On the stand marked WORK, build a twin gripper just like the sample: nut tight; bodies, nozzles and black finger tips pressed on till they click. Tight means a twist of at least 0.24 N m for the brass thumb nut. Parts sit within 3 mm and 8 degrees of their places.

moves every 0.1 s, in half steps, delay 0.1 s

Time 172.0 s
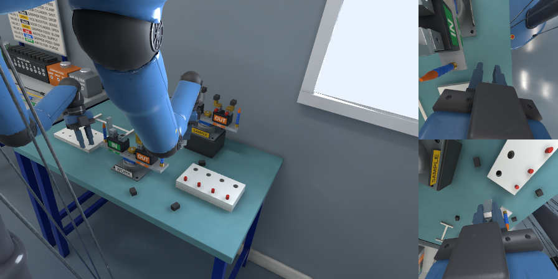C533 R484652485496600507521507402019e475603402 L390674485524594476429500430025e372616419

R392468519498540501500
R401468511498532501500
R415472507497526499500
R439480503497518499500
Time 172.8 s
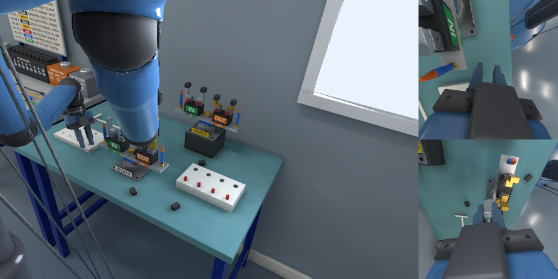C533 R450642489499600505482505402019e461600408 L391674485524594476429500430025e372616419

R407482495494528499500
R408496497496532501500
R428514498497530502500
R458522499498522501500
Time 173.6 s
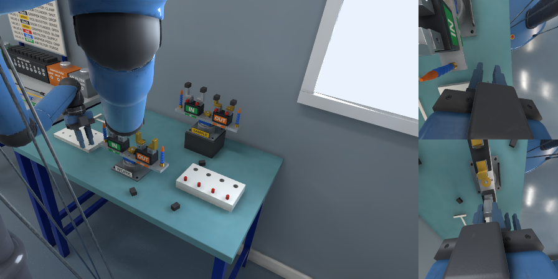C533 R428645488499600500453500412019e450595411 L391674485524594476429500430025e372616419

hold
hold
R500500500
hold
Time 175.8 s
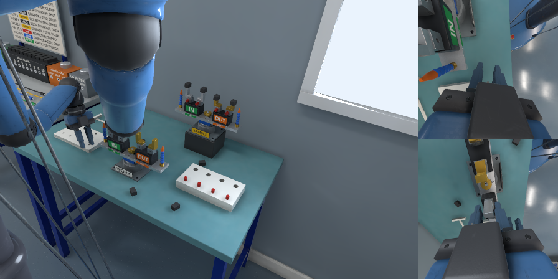C533 R428652488500600500453500412031e450595411 L390674485524594476429500430025e372616419

R499492498
R499478498
R500466500500500500504
R500460500
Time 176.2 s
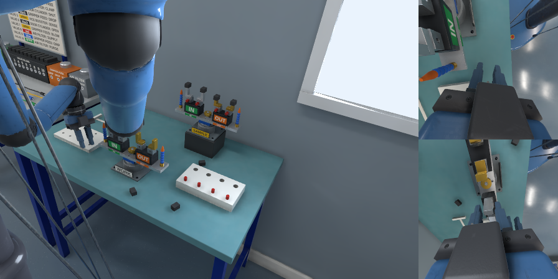C533 R428649488500600500453500412031e450595411 L390674485524594476429500430025e372616419

R507464496501500502500
R517478489502500506500
R533490478505500511500
R553492467507500517500
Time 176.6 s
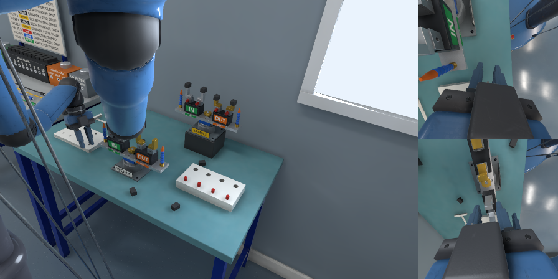C533 R430643486497600502453500412035e451597410 L390674485524594476429500430025e372616419

R556492462508500519500
R548494468507500514500
R538496474505500511500
R532498479502500511500
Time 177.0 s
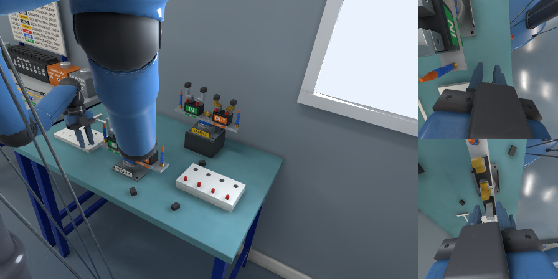C533 R442641479484598508453499412035e460605399 L391674485524594476429500430025e372616419

R539502476505500514500
R556508469508500519500
R575520461512500525500
R589534460516500528500
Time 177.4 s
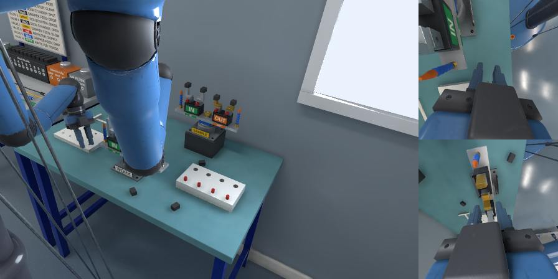C533 R452643473472595513453498412035e466610391 L390674485524594476429500430025e372616419

R584544463515500526500
R570548472513500523500
R554542483511500519500
R535530491508500512500
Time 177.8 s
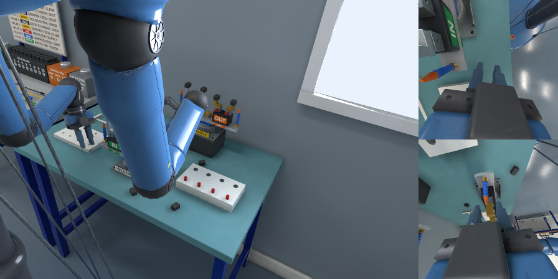C533 R470652466454586523454499411035e473614378 L391674485524594476429500430025e372616419

R529526493506500508500
R532532490507502510500
R544546487508502516500
R556562484513500523500
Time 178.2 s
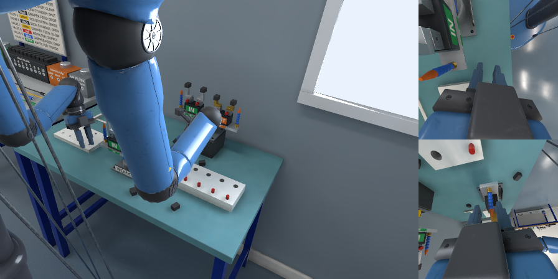C533 R477659464447580528453499412035e475615375 L390674485524594476429500430025e372616419

R555568485515500526500
R544568490514502524500
R529556493512502518500
R512536497509500513500
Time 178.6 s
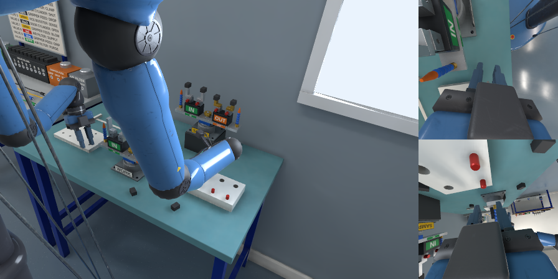C533 R488674461433565536453500412035e482613377 L391674485524594476429500430025e372616419

R502520499504500507500
R500508500
R500502500
hold
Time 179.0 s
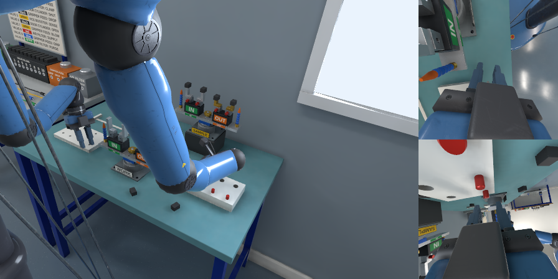C533 R489678461430560538453500412035e486612380 L390674485524594476429500430025e372616419

hold
hold
R502512499
R501526497498500501500
R500528500
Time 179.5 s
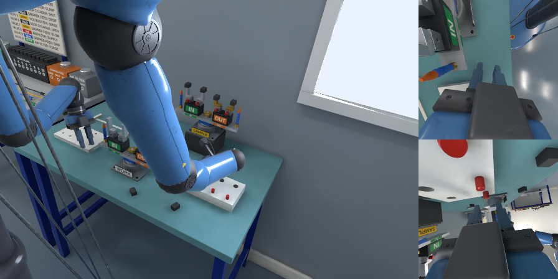C533 R489679461430561538453500412035e486611380 L390674485524594476429500430025e372616419

R500526500
R500516500
hold
hold
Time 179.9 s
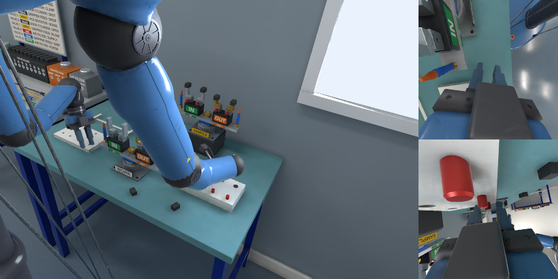C533 R489685461429560537453499412035e489610383 L391674485524594476429500430025e372616419

R499500498500500500465
hold
hold
hold
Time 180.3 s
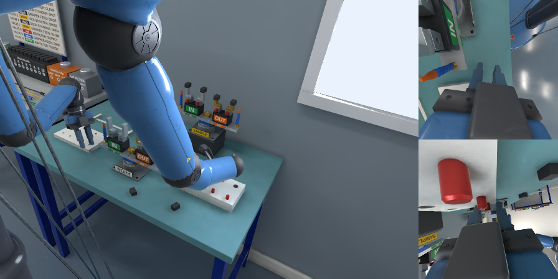C533 R489685461429560537453499412029e489610383 L390674485524594476429500430025e372616419

hold
hold
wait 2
R500486500
R500470500
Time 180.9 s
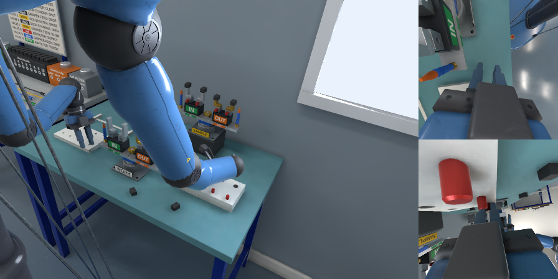C533 R489685461429560537453499412011e489610383 L390674485524594476429500430025e372616419

R499458498499498498500
R500454500499494496500
R502464499494486487500
R503478498490478478500
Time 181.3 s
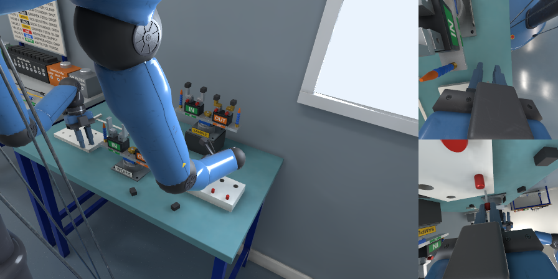C533 R489677461430562536455500411011e486612380 L390674485524594476429500430025e372616419

R505488504488474472500
R506494508490474471500
R504496507492478477500
R503496505495484482500
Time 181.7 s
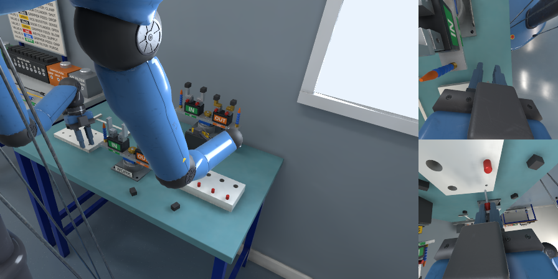C533 R490673461439577518472500404011e485610384 L390674485524594476429500430025e372616419

R506496506495480479500
R508498509495476472500
R509496513497470466500
R510496515497468463500
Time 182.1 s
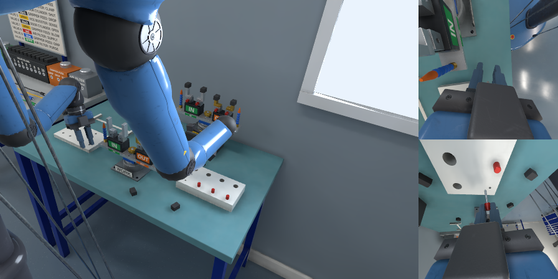C533 R491673463452587506487500401011e484609389 L391674485524594476429500430025e372616419

R509496513499474469500
R507496510500480478500
R507496507501484480500
R507498507504482478500
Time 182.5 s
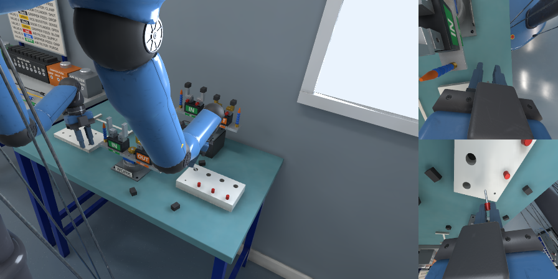C533 R493672466472596497507499400011e481607393 L390674485524594476429500430025e372616419

R508504509505476472500
R508508512506472469500
R507508510505478475500
R503508505503488483500
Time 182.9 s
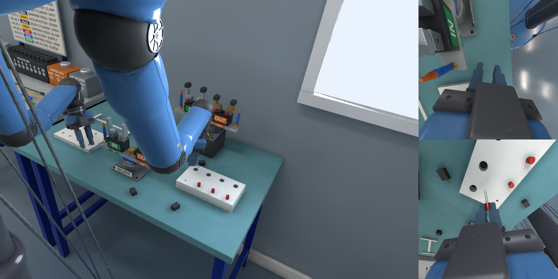C533 R495673468493600498525500403011e477608392 L391674485524594476429500430025e372616419

R503506501503494493500
hold
hold
hold
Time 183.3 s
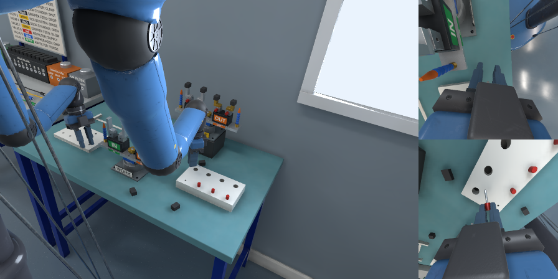C533 R496674469500600500531500405011e476609391 L390674485524594476429500430025e372616419

hold
B501506500
B502515500
B504526500
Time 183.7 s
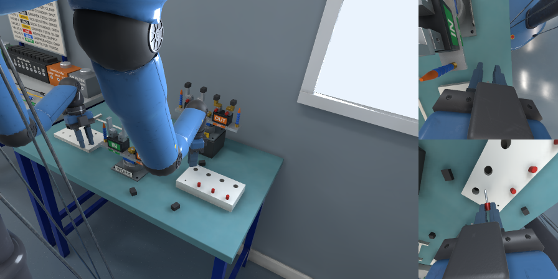C533 R495674469500600500531500405011e475609392 L390674485524594476429500430025e371616420

B506536500
B508545500
B509551501
R495500503499500498500 B510556501
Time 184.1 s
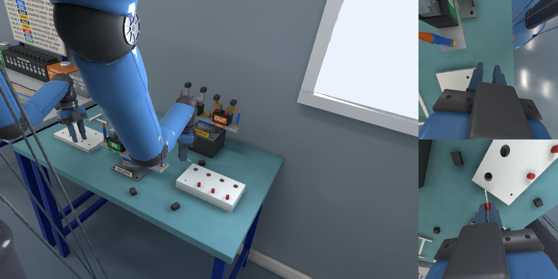C533 R483674478500600500531500405011e463609401 L378674494523594476429500430025e359616429

B511559500
B511559500
B510557500
B509554500
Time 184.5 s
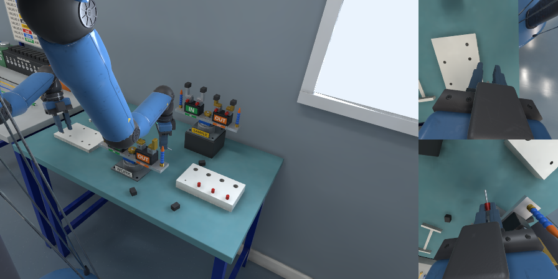C533 R462674495500600499531499405011e442609418 L357674511524594476429500430025e339616445

B508549500
B507541500
B506533501
B504523501
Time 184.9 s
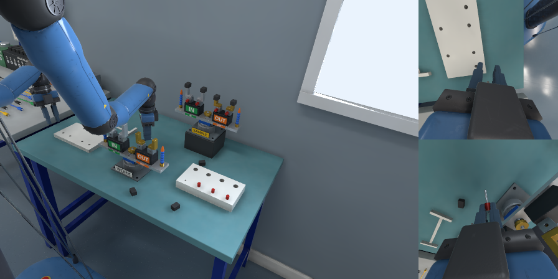C533 R444674509501600499531499405011e425609431 L339674525524594476429500430025e321616459

B502512500
hold
hold
hold
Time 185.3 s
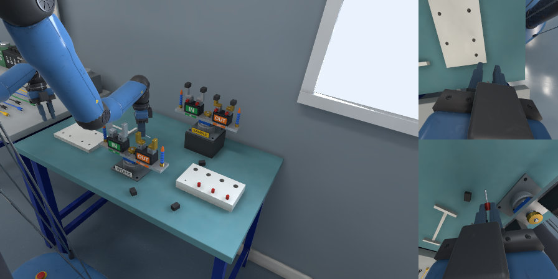C533 R439674513501600499531499405011e420609436 L334674529524594476429500430025e316616463

hold
hold
hold
R498486501501498497500
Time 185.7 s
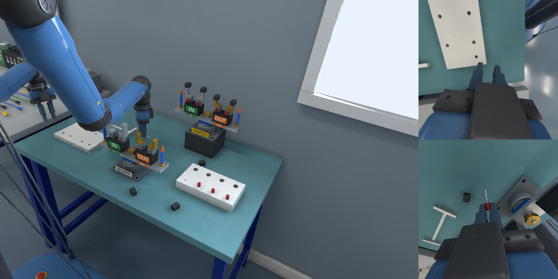C533 R440674512500600500531500405011e420609435 L335674528524594476429500430025e316616463

R499468496502496496500
R494444487504492495500
R484424480506486491500
R469418468507482488500
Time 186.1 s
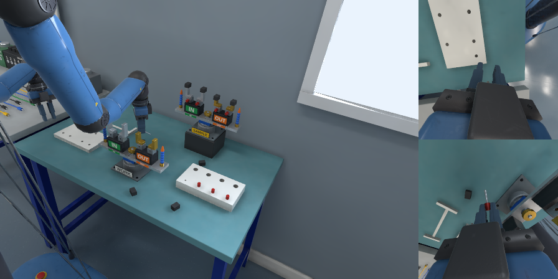C533 R439667512503600502534500406011e419610433 L334674529524594476429500430025e316616463

R458422459508482487500
R460440462508484490500
R467460469504488492500
R475472473504490495500
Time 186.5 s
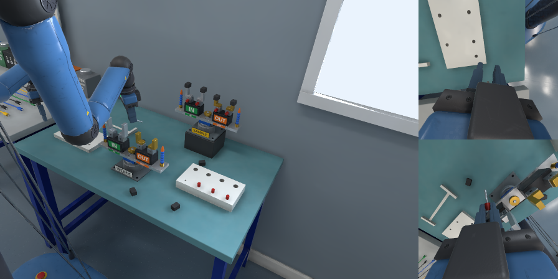C533 R431651504511599509546503411011e414614422 L334674529524594476429500430025e316616463

R475478473506490494500
R463478462509486492500
R447480446511480488500
R438498436513474484500
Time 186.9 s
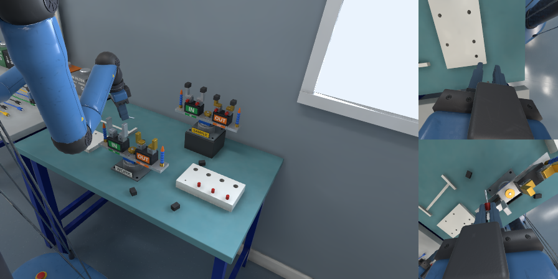C533 R424645497515598515554505416011e411616413 L334674529524594476429500430025e316616463

R438520433514472481500
R453532445510478483500
R470536462507484488500
R480534477504488492500
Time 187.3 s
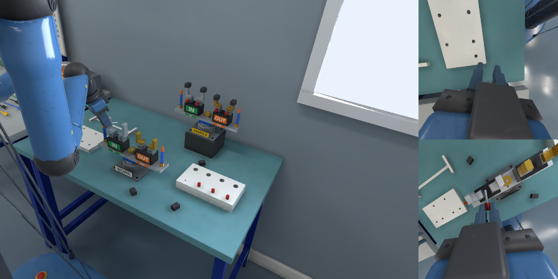C533 R412648484524593528570504428011e411617392 L334674528524594476429500430025e316616463

R484532484506490494500
R479540480508486490500
R474552476513480487500
R482552488518474483500
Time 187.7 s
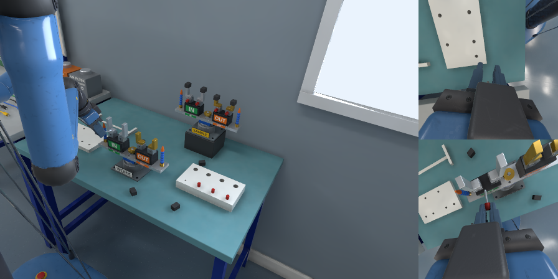C533 R407656479528589535576501436011e415616383 L334674529524594476429500430025e316616463

R492542506519472485500
R502524518515480490500
R509508520508488494500
R506500516505494497500
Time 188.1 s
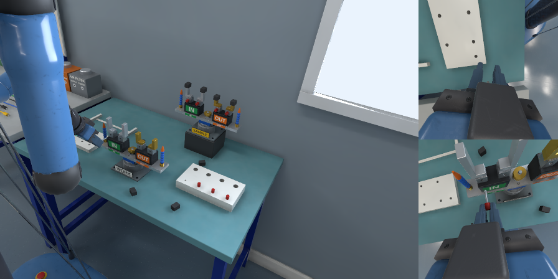C533 R405665479529581551587500450011e420615376 L334674528524594476429500430025e316616463

R503500508
R501500502
hold
R500498500
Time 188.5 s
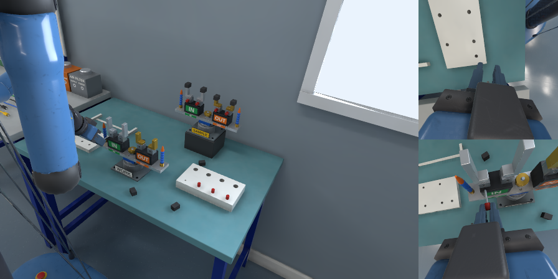C533 R406665481529579553588499453011e419615376 L334674529524594476429500430025e316616463

hold
hold
hold
R503498505498500501500
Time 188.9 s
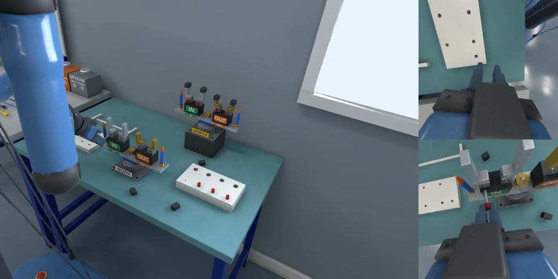C533 R406665481529579553588500453011e419615376 L334674529524594476429500430025e316616463

R506496508498498501500
R507498510
R507500510
R506500508
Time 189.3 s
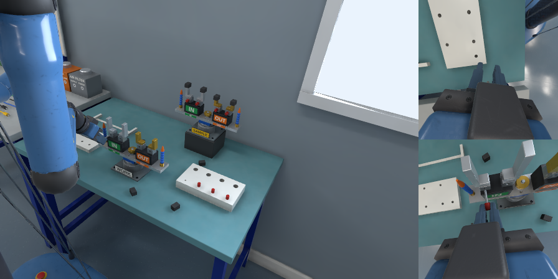C533 R407665483528580553588500453011e418615377 L334674529524594476429500430025e316616463

R504498509
hold
hold
hold
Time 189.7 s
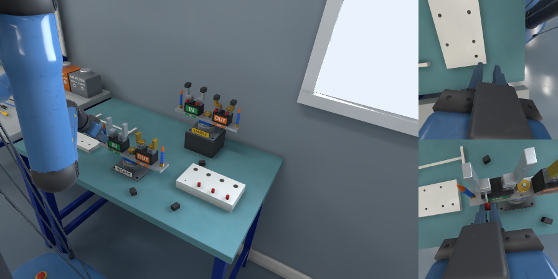C533 R408665485528580553588500453011e417615378 L334674529524594476429500430025e316616463

R507500510
R512500521
R514500524
R512500521
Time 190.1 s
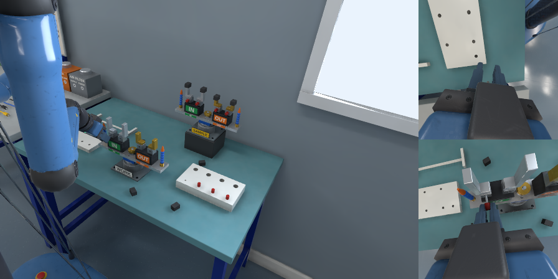C533 R409665487528580553588500453011e416616380 L334674528524594476429500430025e316616463

R506498513
hold
hold
R500500500500500500513
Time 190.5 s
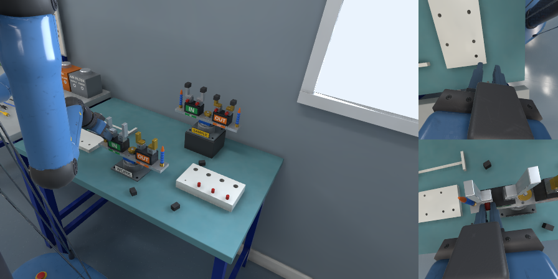C533 R411665490528580553588500453011e415616382 L334674529524594476429500430025e316616463

hold
hold
hold
hold
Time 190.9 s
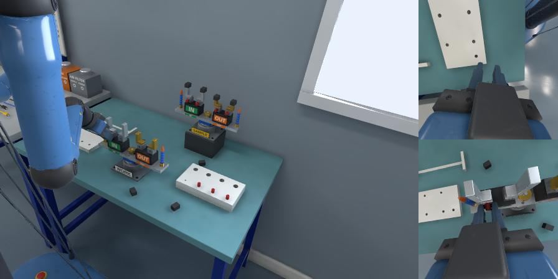C533 R411665490528580553588500453024e415616382 L334674529524594476429500430025e316616463

hold
R498496494
R490490482
R485486474498498501511
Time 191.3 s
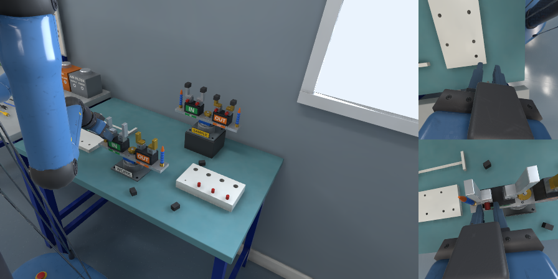C533 R410664489528580553588500453024e415616381 L334674529524594476429500430025e316616463

R484486470495496503500
R484488470489492505500
R486492476480486509500
R505488479474480508500
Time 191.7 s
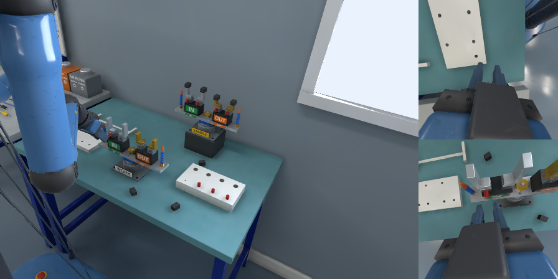C533 R407661482523584549591499458031e417615377 L334674528524594476429500430025e316616463

R533474478471478503500
R561460476471478496500
R583450476472478487500
R585452479477482484500
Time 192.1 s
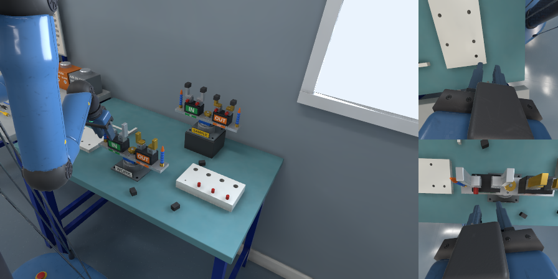C533 R416655477516593533596492474035e412616379 L334674529524594476429500430025e316616463

R571460484484486487500
R553472489488490489500
R539480493492494491500
R542480491492494491500
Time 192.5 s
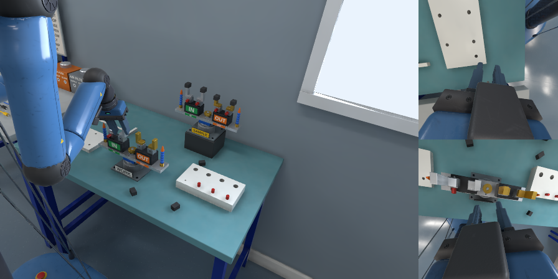C533 R430647474522595524597481486035e409617384 L334674529524594476429500430025e316616463

R560474486488488489500
R584474482481482486500
R604480476473478489500
R615494471466474492500
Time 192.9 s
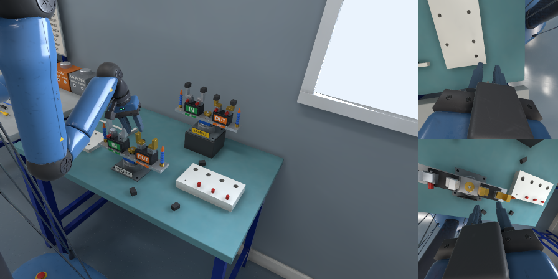C533 R445642471527595516596473500035e408617389 L334674528524594476429500430025e316616463

R617512469461472495500
R609526468459476496500
R594534471458480499500
R573534475465486502500
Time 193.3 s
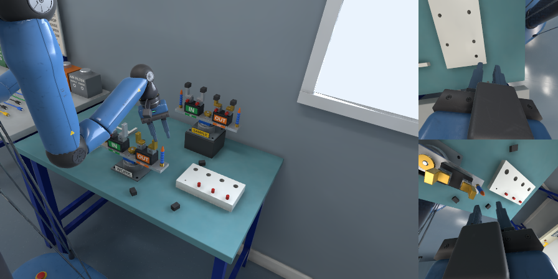C533 R470645464528596494593475526035e413617403 L334674529524594476429500430025e316616463

R550526481474490501500
R536522485480494499500
R531520489483496500500
R539528486478494500500
